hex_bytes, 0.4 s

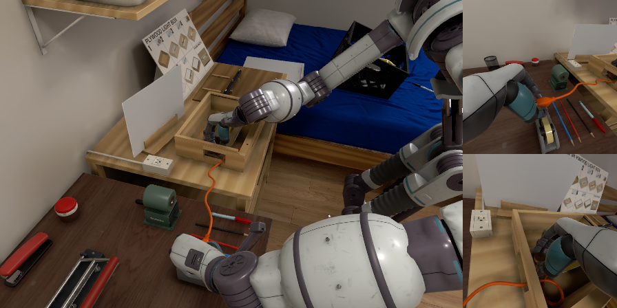R -28 726 853, -17 98 -11, -56 -1 83, 19, tips 13 37 152, 34 76 154, 11 77 154. L -44 671 407, 9 84 53, 96 6 -26, 10, tips 22 -35 153, 24 -75 155, 9 -56 78. Base. Camera 764, 3 66 75, 100 -4 0

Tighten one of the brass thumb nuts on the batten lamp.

800800800800800800BCF8427BB80E8008518027FD85B7FF800800800800800800FFF800800800800800800800800800800800800
